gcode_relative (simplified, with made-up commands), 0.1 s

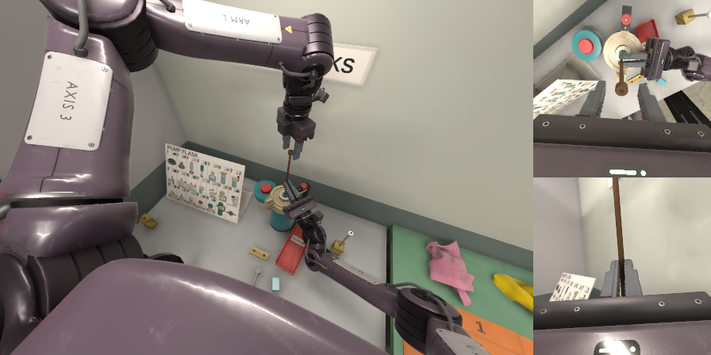R 529 124 312, 55 72 42, 79 -61 0, 6. L 531 127 478, 0 0 -100, -60 -80 0, 44. Camera 127 31 846, 58 26 -77, 40 -92 0

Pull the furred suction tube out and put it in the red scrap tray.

T1 G91 G1 X-0.4 Y-0.9 Z0.1 A-0.1 B0.0 C-0.3 S4.3
T2 G91 G1 X-0.1 Y-0.2 Z4.1 A0.0 B0.0 C0.7 S44.1
